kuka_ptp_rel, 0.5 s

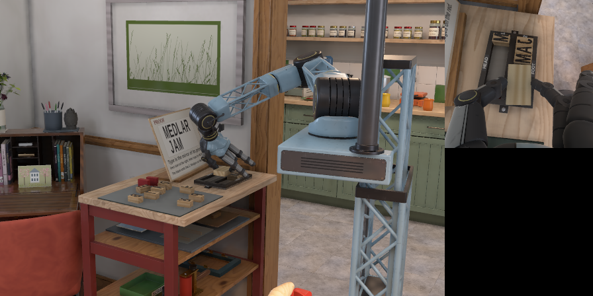R joints 73 82 70 119 66 -97 53, 560 -350 73, -7 -58 -81, -99 10 1, 46, tips 0 -35 176, 30 119 162, 0 34 178, -30 114 165. Torso joints 637. Base. Camera -229 1670 616, 36 -91 -21, -93 -37 1

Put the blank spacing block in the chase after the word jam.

PTP_REL {A1 -0.97, A2 -0.88, A3 -2.08, A4 -1.45, A5 1.36, A6 1.29, A7 2.42}
GRIP(31.8)
